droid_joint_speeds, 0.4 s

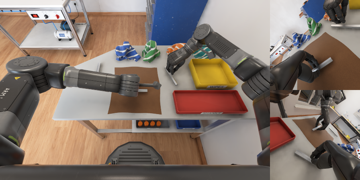R joints 71 36 -70 60 108 -85 -88, 530 -210 42, 0 0 -100, -29 96 0, 0, tips 15 42 124, 24 50 125, 6 50 125, -10 42 60, -22 40 55. L joints 76 21 -99 113 32 -87 98, 423 4 21, 0 0 -100, -100 1 0, 10, tips 16 -33 124, 24 -59 125, 7 -59 125, -10 -43 56, -22 -42 51. Torso joints 278. Base. Head 0 55. Camera 90 -1 553, 53 0 -85, 0 -100 0

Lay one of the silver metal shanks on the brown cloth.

[0.00, 0.00, 0.00, 0.00, 0.00, 0.00, 0.00, 1.00, 0.000, 0.000, 0.000, 0.000, 0.000, 0.000, 0.000, 0.000, 0.000, 0.000, 0.000, 0.000, 0.000, 0.000, 0.000, -0.01, -0.04, 0.01, -0.03, 0.00, -0.02, 0.01, 1.00, 0.000, 0.000, 0.000, 0.000, 0.000, 0.000, 0.000, 0.000, 0.000, 0.000, 0.000, 0.000, 0.000, 0.000, 0.000, 0.000, 0.000, 0.000, 0.000, 0.00, 0.00]
